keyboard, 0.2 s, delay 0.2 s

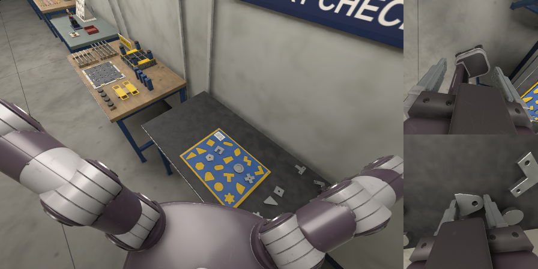R 590 855 211, 0 100 0, 79 -1 61, 51. L -427 679 211, 0 100 0, 65 0 76, 94. Base. Camera 874, 0 80 60, 100 0 0

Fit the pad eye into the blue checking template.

R> d1 r10 w1 x9
